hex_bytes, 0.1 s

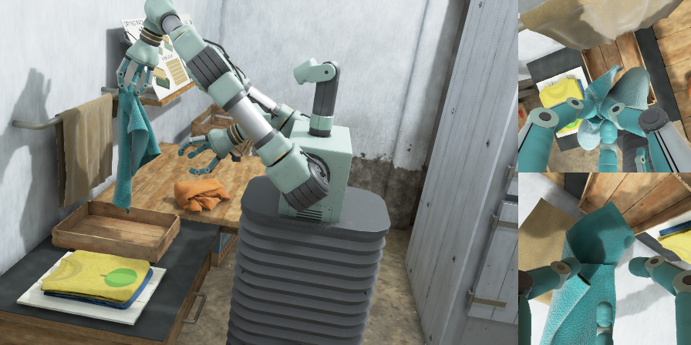R -155 496 1382, -81 59 7, -7 2 -100, 55, tips 0 -36 147, 31 18 147, -31 18 147. L -337 304 1378, -34 94 3, -1 -4 100, 6, tips 0 3 146, 8 -12 146, -15 -4 143. Base. Camera 1593, 4 35 94, 99 -11 0

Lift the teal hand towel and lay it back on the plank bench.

7DC7DC7FB7D58087C49B08008008008008008008008008008017E980581880775BD84800800800800800800800800800800800800
